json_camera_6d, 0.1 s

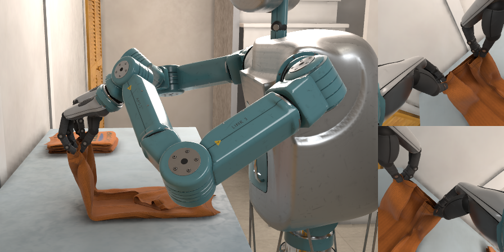R -265 21 1250, -14 99 5, -96 -13 -25, 0, tips 16 39 125, 21 52 126, 5 50 126. L -254 49 1124, -17 92 36, 98 18 -1, 0, tips 16 -40 123, 20 -55 124, 4 -54 124. Base. Camera 1247, 1 -98 -22
{"right": {"position": [-0.265, 0.021, 1.250], "rotation": [0.240, 0.080, -0.967, -0.960, -0.129, -0.249], "gripper": 0.000, "thumb": [0.016, 0.039, 0.125], "index": [0.021, 0.052, 0.126], "middle": [0.005, 0.050, 0.126]}, "left": {"position": [-0.254, 0.049, 1.124], "rotation": [0.079, -0.349, 0.934, 0.983, 0.183, -0.014], "gripper": 0.000, "thumb": [0.016, -0.040, 0.123], "index": [0.020, -0.055, 0.124], "middle": [0.004, -0.054, 0.124]}, "base": [0.000, 0.000, 0.000]}

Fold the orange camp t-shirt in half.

{"right": {"position": [-0.265, 0.021, 1.250], "rotation": [0.240, 0.080, -0.967, -0.960, -0.129, -0.249], "gripper": 0.000, "thumb": [0.016, 0.056, 0.119], "index": [0.020, 0.041, 0.122], "middle": [0.005, 0.045, 0.123]}, "left": {"position": [-0.254, 0.049, 1.124], "rotation": [0.079, -0.349, 0.934, 0.983, 0.183, -0.014], "gripper": 0.000, "thumb": [0.017, -0.048, 0.120], "index": [0.020, -0.048, 0.122], "middle": [0.004, -0.053, 0.124]}, "base": [-0.009, -0.001, 0.000]}
